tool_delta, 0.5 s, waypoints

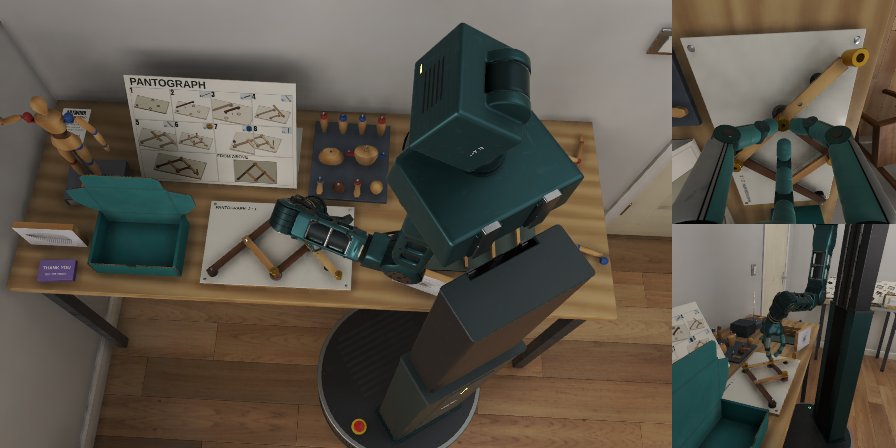R -72 1456 604, -3 100 -4, -58 -5 -81, 19, tips 0 -17 153, 15 9 153, -16 9 152. Base. Camera 2328, 0 92 40, 100 0 0

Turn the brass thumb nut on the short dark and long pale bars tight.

R499498501449510461481t500510500i491495500m509495500 B500500500
